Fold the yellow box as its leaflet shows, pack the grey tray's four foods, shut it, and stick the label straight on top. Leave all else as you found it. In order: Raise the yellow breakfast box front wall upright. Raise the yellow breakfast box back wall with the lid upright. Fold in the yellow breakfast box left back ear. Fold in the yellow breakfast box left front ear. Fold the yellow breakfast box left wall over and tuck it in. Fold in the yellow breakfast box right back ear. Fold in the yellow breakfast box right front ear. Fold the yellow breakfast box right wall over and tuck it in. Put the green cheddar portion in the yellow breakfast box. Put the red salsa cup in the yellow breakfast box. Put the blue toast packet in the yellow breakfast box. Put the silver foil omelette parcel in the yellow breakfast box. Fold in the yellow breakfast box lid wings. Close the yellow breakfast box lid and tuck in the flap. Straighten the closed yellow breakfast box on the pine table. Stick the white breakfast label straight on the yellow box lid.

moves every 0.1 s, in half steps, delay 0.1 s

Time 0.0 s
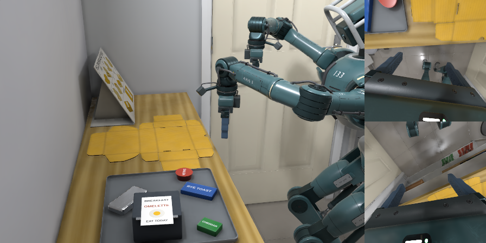C521 R574600620500600500484500401110e614558683 L537622542500600501515499599110e587578488

hold
R500494500 L500496500
R500482500e500482500 L500482500e500482500
R500466500e500464500 L500464500e500464500
R500452500e500454500 L500450500e500454500
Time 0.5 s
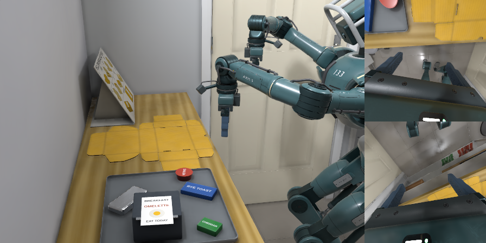C521 R574597620500600500484500401110e614554683 L537618542500600501515499599110e587575488

R500444500e501452497 L500446500e501452502
R500450500e502456499 L500452500e500456500
R500460500e500460500 L500458500e500460500
R500462500e500460500 L500462500e500460500
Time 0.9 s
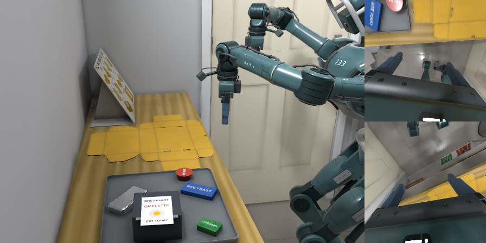C521 R574586620500600500484500401110e614545683 L537608542500600501515499599110e587565488

R500462500e500460500 L500462500e500460500
R500466500e499462503 L500466500e499462498
R500480500e498472504 L500480500e499472498
hold
